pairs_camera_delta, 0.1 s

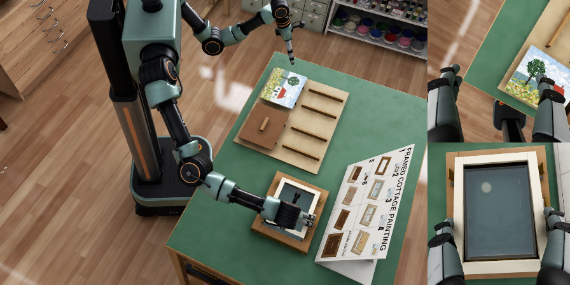R 275 247 1394, 23 13 96, 89 37 -26, 126, tips 0 -83 141, 12 81 142, -12 84 140. L 341 -416 1739, 33 53 78, 2 82 -57, 126, tips 0 75 145, 12 -74 147, -12 -74 147. Base. Camera 2153, -2 -55 -84

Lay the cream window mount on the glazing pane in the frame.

R: position x=+0 y=+1 z=+0 rotation rx=-0.2 ry=+0.2 rz=-0.1 thumb thumb_x=+0 thumb_y=+7 thumb_z=+3 index index_x=+0 index_y=-5 index_z=+2 middle middle_x=+0 middle_y=-5 middle_z=+2 | L: position x=+0 y=+0 z=+0 rotation rx=-0.1 ry=+0.1 rz=+0.0 | base forward=+0 left=+0 turn_left=+0.0
